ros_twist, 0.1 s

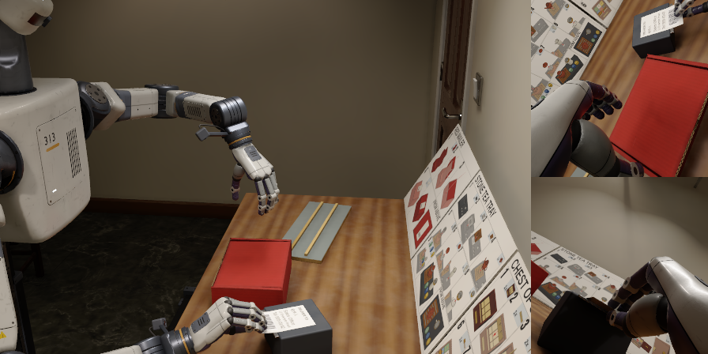R 513 -23 83, 84 42 -36, 32 16 93, 0, tips 15 38 125, 21 53 126, 4 52 126, -12 51 122, -28 53 110. L 440 285 211, -12 6 -99, -83 54 13, 76, tips 15 -1 124, 21 -92 126, 4 -92 125, -13 -93 122, -28 -94 107. Base. Camera 718 -1053 786, -16 92 -35, 99 17 -2

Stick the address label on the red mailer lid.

right_twist: {linear: {x: 0.000, y: 0.001, z: 0.132}, angular: {x: 0.00, y: 0.00, z: 0.00}}
right_gripper: {position: 0.000}
right_thumb: {thumb_x: 0.020, thumb_y: 0.123, thumb_z: -0.058}
right_index: {index_x: -0.010, index_y: -0.068, index_z: -0.029}
right_middle: {middle_x: 0.000, middle_y: -0.030, middle_z: -0.020}
right_ring: {ring_x: 0.000, ring_y: 0.000, ring_z: 0.000}
right_little: {little_x: 0.000, little_y: 0.000, little_z: 0.000}
left_twist: {linear: {x: 0.000, y: 0.000, z: 0.000}, angular: {x: 0.00, y: 0.00, z: 0.00}}
left_gripper: {position: 0.077}
left_thumb: {thumb_x: 0.000, thumb_y: 0.000, thumb_z: 0.000}
left_index: {index_x: 0.000, index_y: 0.000, index_z: 0.000}
left_middle: {middle_x: 0.000, middle_y: 0.000, middle_z: 0.000}
left_ring: {ring_x: 0.000, ring_y: 0.000, ring_z: 0.000}
left_little: {little_x: 0.000, little_y: 0.000, little_z: 0.000}
cmd_vel: {linear: {x: 0.000, y: 0.000}, angular: {z: 0.00}}
